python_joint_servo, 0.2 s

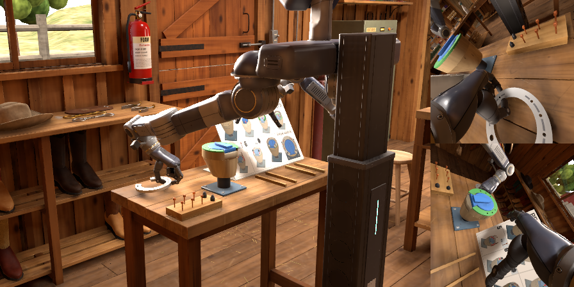R joints 65 54 -64 128 64 -87 -1, 405 -165 1012, 14 0 -99, 71 70 10, 96, tips 15 -32 111, 21 125 111, 4 125 113, -13 125 109, -29 121 88. L joints 13 70 -76 24 98 -103 -132, 536 157 825, -1 -1 -100, 79 61 -2, 8, tips 19 -30 108, 18 -61 108, 6 -45 63, -10 -43 56, -22 -41 51. Torso joints 577. Base. Camera -748 1137 1394, 71 -66 -25, -69 -73 -1
right.servo_j([1.142, 0.937, -1.124, 2.236, 1.124, -1.521, -0.019])
right.gripper.move(0.096)
right.move_thumb(0.015, -0.032, 0.111)
right.move_index(0.021, 0.125, 0.111)
right.move_middle(0.004, 0.125, 0.113)
right.move_ring(-0.013, 0.125, 0.109)
right.move_little(-0.029, 0.121, 0.088)
left.servo_j([0.226, 1.225, -1.331, 0.421, 1.707, -1.796, -2.297])
left.gripper.move(0.008)
left.move_thumb(0.019, -0.030, 0.108)
left.move_index(0.018, -0.061, 0.108)
left.move_middle(0.006, -0.045, 0.063)
left.move_ring(-0.010, -0.043, 0.056)
left.move_little(-0.022, -0.041, 0.051)
torso.move(0.577)
base.move(0.000, 0.000, 0.000)

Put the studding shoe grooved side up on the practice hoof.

right.servo_j([1.144, 0.933, -1.128, 2.236, 1.121, -1.520, -0.022])
left.servo_j([0.235, 1.236, -1.366, 0.441, 1.739, -1.789, -2.284])
left.gripper.move(0.000)
left.move_thumb(0.020, -0.050, 0.096)
left.move_index(0.022, -0.043, 0.096)
left.move_little(-0.021, -0.041, 0.052)
